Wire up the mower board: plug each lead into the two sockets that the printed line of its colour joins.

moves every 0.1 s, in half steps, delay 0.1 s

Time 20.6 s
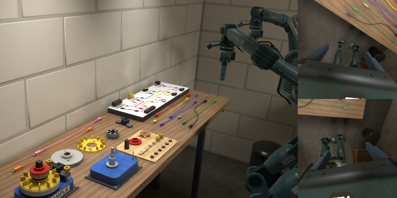C520 R650588724500600500522500597110e716551755 L594603637501600500521500598110e614561566

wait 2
L505504503501498498500
L510510508505494495500
L518516512506490490500e501500498
L525520516508484485500e503496497
L533524522510480483500e501498496
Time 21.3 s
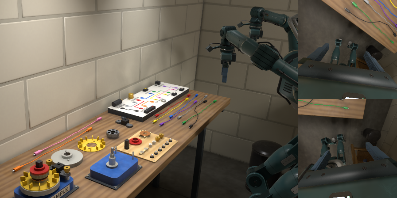C520 R650588724500600500522500597110e716551755 L597605639506600503515496599110e614561566

L538528527513476478500e500502494
L546528531513470472500e500502494
L552524534514462465500e500502494
L556522541514456461500e500502492
L558514547515452457500e502502491
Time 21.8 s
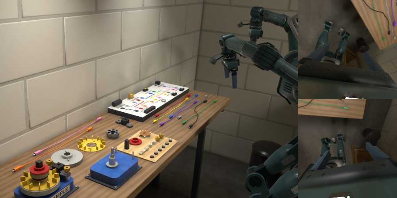C520 R650588724500600500522500597110e716551755 L609612647528594520484484597110e614561565

L556504553514446453500e502502493
L550490561515442448500e502500493
L541476568516438444500e502498493
L526460574517434440500e502498493
L509448578517432440500e503498495
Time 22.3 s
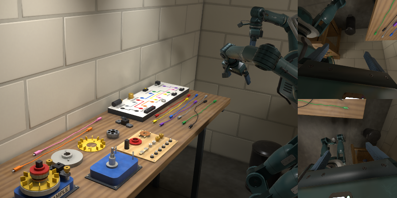C520 R650588724500600500522500597110e716551755 L622610664548569553430494571110e614561563

L488436580519430439500e503496497
L471430576518428437500e503494497
L450426569518426437500e504494499
L433430559516424436500e504494501
L419438546513422434500e504492501
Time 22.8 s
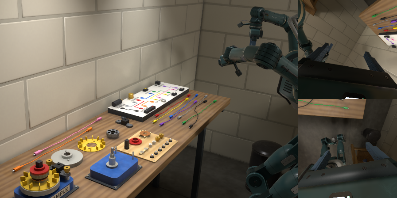C520 R650588724500600500522500597110e716551755 L615592684529533590409539515110e615560563

L412456528511424433500e502492501
L408476510509424433500
L409498493503422433500
L415520475498422430500e507490504
L427540459494424431500e505494503
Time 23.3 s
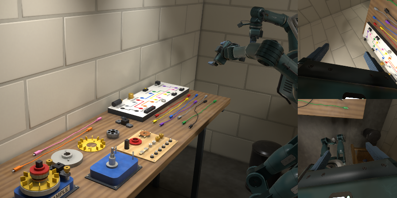C520 R650588724500600501522500597110e716551755 L593585688482524595452582470110e617557564

L444558445490426432500e503494503
L463568433485428436500e503490505
L484576424480430439500e504490507
L503582417474434443500e505490511
L520584412469438446500e504490514
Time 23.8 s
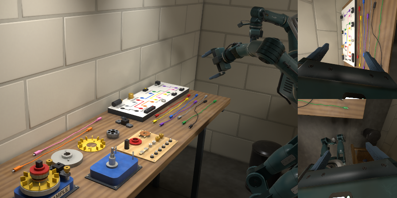C520 R650588724500600500522500597110e716551755 L581603670449561560542579455110e618555565

L534580410465444454500
L543572412460450459500
L548564415453456465500
L548556417451462470500
L547546421450468476500
